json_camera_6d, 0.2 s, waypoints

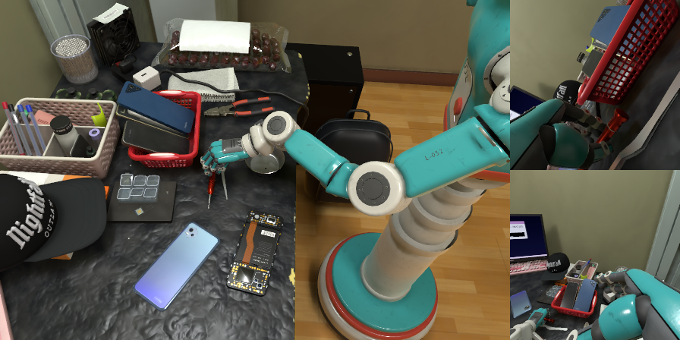R 60 -374 645, -18 98 2, -98 -18 4, 63, tips 10 -8 81, 14 69 82, 3 70 83, -8 70 80, -19 69 68. L -83 -5 766, -42 63 65, 90 23 36, 8, tips 6 -20 83, 13 -37 83, 3 -39 82, -9 -37 79, -14 -26 40. Camera 632, 2 -60 -80
{"right": {"position": [0.060, -0.374, 0.645], "rotation": [-0.047, 0.009, -0.999, -0.983, -0.179, 0.045], "gripper": 0.063, "thumb": [0.010, -0.008, 0.081], "index": [0.014, 0.069, 0.082], "middle": [0.003, 0.070, 0.083], "ring": [-0.008, 0.070, 0.080], "little": [-0.019, 0.069, 0.068]}, "left": {"position": [-0.083, -0.005, 0.766], "rotation": [-0.077, -0.738, 0.670, 0.902, 0.234, 0.362], "gripper": 0.008, "thumb": [0.006, -0.020, 0.083], "index": [0.013, -0.037, 0.083], "middle": [0.003, -0.039, 0.082], "ring": [-0.009, -0.037, 0.079], "little": [-0.014, -0.026, 0.040]}}

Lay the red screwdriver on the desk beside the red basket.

{"right": {"position": [0.060, -0.374, 0.645], "rotation": [-0.046, 0.009, -0.999, -0.983, -0.180, 0.044], "gripper": 0.063, "thumb": [0.010, -0.008, 0.081], "index": [0.014, 0.069, 0.082], "middle": [0.003, 0.070, 0.083], "ring": [-0.008, 0.070, 0.080], "little": [-0.019, 0.069, 0.068]}, "left": {"position": [-0.086, -0.002, 0.771], "rotation": [-0.067, -0.741, 0.668, 0.910, 0.230, 0.346], "gripper": 0.000, "thumb": [0.007, -0.027, 0.081], "index": [0.013, -0.032, 0.081], "middle": [0.003, -0.039, 0.083], "ring": [-0.009, -0.036, 0.079], "little": [-0.014, -0.026, 0.040]}}
